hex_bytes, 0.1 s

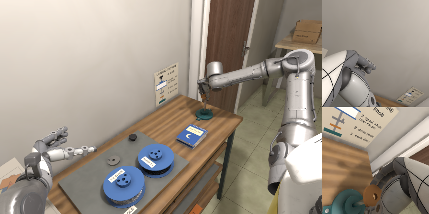R 239 600 1042, 12 99 3, -21 0 98, 44, tips 13 19 134, 26 78 136, 7 80 135, -11 47 60. L -247 365 417, 52 26 81, 84 0 -54, 104, tips 9 10 133, 25 -112 135, 7 -113 135, -11 -113 131. Base. Camera 1599, -2 54 84, 100 4 0

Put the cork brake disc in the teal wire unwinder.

7FB7FD824800800800B6D800800800800800800800800800800800800800800800800800800000800800800800800800800800800800800800800800800
